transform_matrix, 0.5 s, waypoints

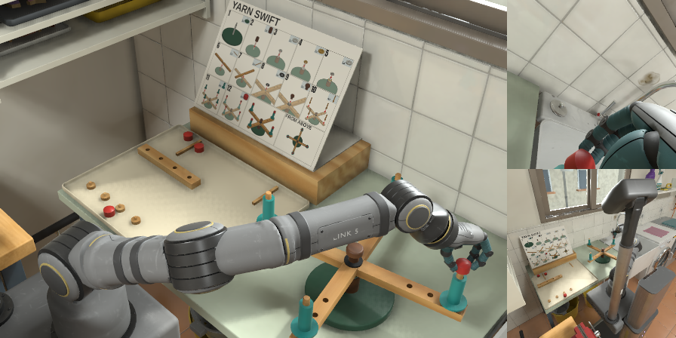R 527 -439 205, 16 -8 -98, 82 -54 18, 19, tips 12 23 104, 18 55 105, 3 54 105. Base. Camera -265 -717 991, 57 55 -61, 70 -72 0
matrix: 0.547 0.823 0.155 0.527 0.837 -0.541 -0.084 -0.439 0.015 0.176 -0.984 0.205; gripper: 0.019; thumb: 0.012 0.023 0.104; index: 0.018 0.055 0.105; middle: 0.003 0.054 0.105
base: 0.000 0.000 0.000

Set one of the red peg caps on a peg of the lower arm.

matrix: 0.547 0.823 0.155 0.526 0.837 -0.541 -0.083 -0.439 0.015 0.175 -0.984 0.191; gripper: 0.005; thumb: 0.014 0.038 0.100; index: 0.018 0.046 0.102; middle: 0.004 0.050 0.103
